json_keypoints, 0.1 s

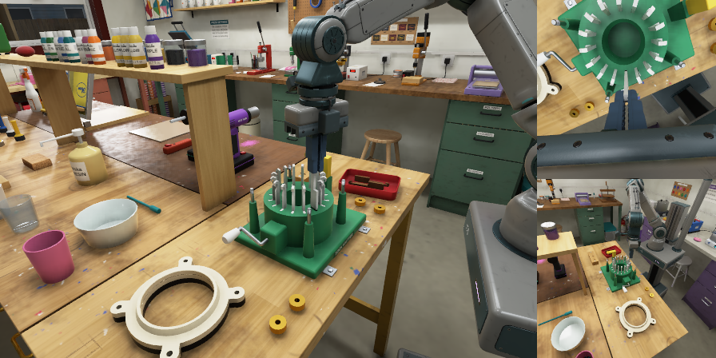R 478 101 1059, 0 0 -100, -58 -81 0, 4. Camera 316 643 1312, 39 -80 -44, -91 -42 -4
{"arm": {"points": [477.5, 101.2, 1179.3, 484.6, 111.0, 1059.3, 470.7, 91.5, 1059.3]}}

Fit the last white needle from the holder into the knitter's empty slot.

{"arm": {"points": [477.6, 101.5, 1173.2, 483.5, 109.5, 1053.2, 471.9, 93.2, 1053.2]}}
